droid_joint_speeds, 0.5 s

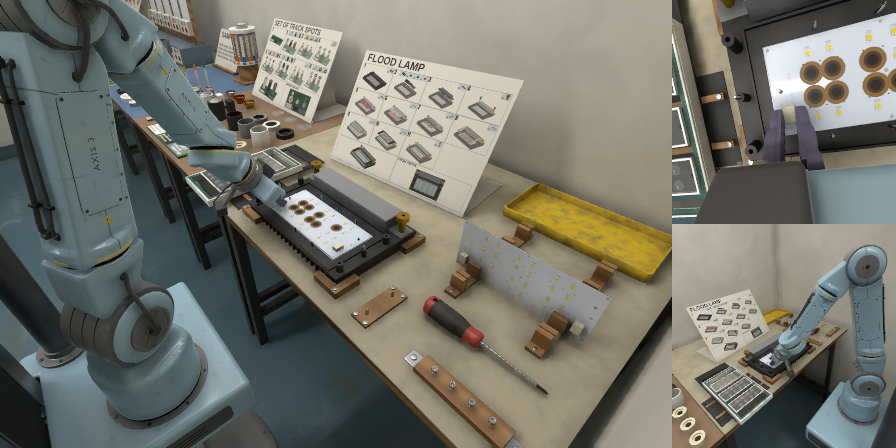R joints -28 7 3 143 -101 21 117, 416 146 49, 59 0 -81, 0 -100 0, 12. Torso joints 336. Base. Camera 99 -479 499, 48 63 -61, 78 -63 -3

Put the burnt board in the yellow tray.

[0.00, -0.06, 0.00, -0.04, 0.31, 0.00, -0.32, 1.00, 0.000, 0.000, 0.000, 0.000]
